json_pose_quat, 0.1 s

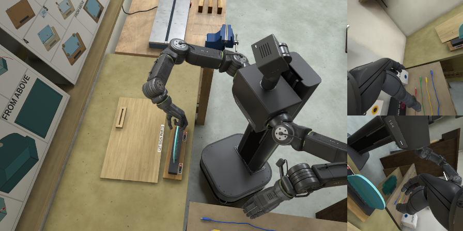R 487 0 261, 25 46 -85, -88 47 -1, 30, tips 12 18 105, 20 60 105, 5 61 105, -9 33 56, -18 33 49. L 363 412 314, 0 0 -100, -100 0 0, 81, tips 13 10 103, 18 -89 104, 3 -90 105, -11 -90 102, -24 -88 86. Camera 714 518 1267, -20 -49 -85, -92 39 -1
{"right": {"position": [0.487, 0.000, 0.261], "rotation": [0.234, -0.498, 0.824, 0.136], "gripper": 0.030, "thumb": [0.012, 0.018, 0.105], "index": [0.020, 0.060, 0.105], "middle": [0.005, 0.061, 0.105], "ring": [-0.009, 0.033, 0.056], "little": [-0.018, 0.033, 0.049]}, "left": {"position": [0.363, 0.412, 0.314], "rotation": [0.002, 0.707, -0.707, 0.000], "gripper": 0.081, "thumb": [0.013, 0.010, 0.103], "index": [0.018, -0.089, 0.104], "middle": [0.003, -0.090, 0.105], "ring": [-0.011, -0.090, 0.102], "little": [-0.024, -0.088, 0.086]}}

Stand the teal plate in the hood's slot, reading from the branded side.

{"done": true}
